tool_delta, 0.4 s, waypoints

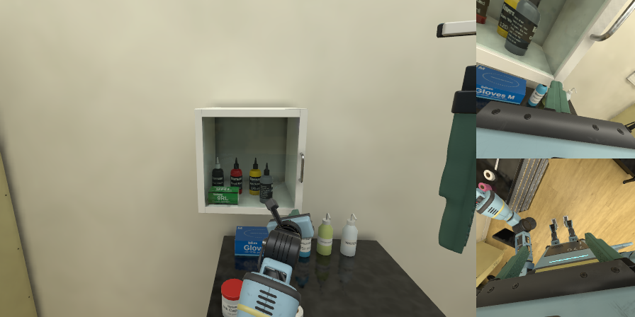R 163 66 76, 0 100 0, 66 0 -75, 110. L 173 321 662, 36 4 93, 88 -34 -32, 0. Camera 591, 0 22 98, 100 0 0

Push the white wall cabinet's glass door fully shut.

R500500500 L501498516501498498500
